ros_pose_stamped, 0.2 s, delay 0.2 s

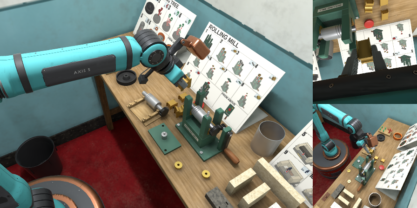R 691 -122 238, 56 -7 -83, 14 99 0, 29. Camera 226 -553 800, 43 53 -73, 77 -64 0
pose: {position: {x: 0.6908, y: -0.1222, z: 0.2383}, orientation: {x: 0.065, y: 0.953, z: -0.019, w: 0.294}}
gripper: {position: 0.0291}

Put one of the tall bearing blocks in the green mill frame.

pose: {position: {x: 0.7052, y: -0.1659, z: 0.2414}, orientation: {x: 0.077, y: 0.952, z: -0.025, w: 0.294}}
gripper: {position: 0.0000}
